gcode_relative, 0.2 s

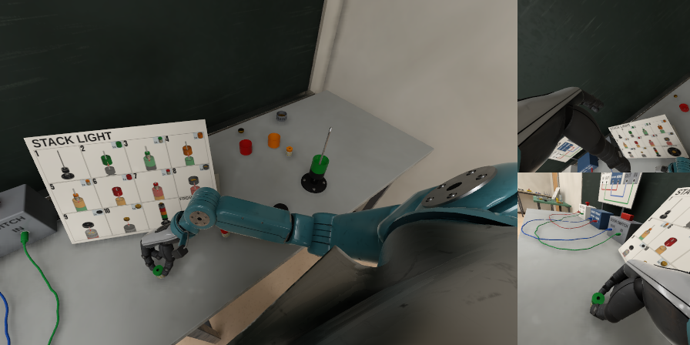R 406 47 34, -28 41 -87, 82 57 0, 11, tips 15 28 125, 15 64 126, 6 43 74. L 398 -68 701, 12 0 -99, -99 0 -12, 96, tips 15 12 123, 21 -106 124, 4 -106 125. Base. Camera 123 -48 580, 52 -41 -75, -61 -79 0

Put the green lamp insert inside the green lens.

T1 G91 G1 X0.0 Y0.0 Z0.0 A0.0 B0.0 C0.0 S0.0
T1 M100 (thumb) 0.0 4.6 -1.7
T1 M100 (index) 0.9 -4.1 -1.2
T1 M100 (middle) 0.0 0.0 -2.6
